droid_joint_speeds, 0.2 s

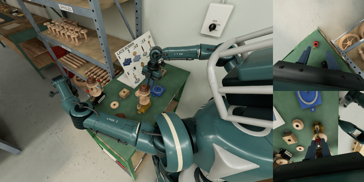R joints 110 -14 -107 58 -48 77 -66, 425 175 158, -17 19 -97, -75 -66 0, 18. L joints 96 64 -108 38 -78 84 52, 460 652 64, 0 -1 -100, 98 -19 0, 48. Torso joints 364. Base. Camera -86 329 711, 66 -10 -74, -19 -98 -4

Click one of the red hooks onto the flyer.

[-0.02, 0.01, -0.01, 0.04, -0.02, -0.03, 0.01, 1.00, 0.00, 0.00, 0.00, 0.00, 0.00, 0.00, 0.00, 0.57, 0.000, 0.000, 0.000, 0.00]
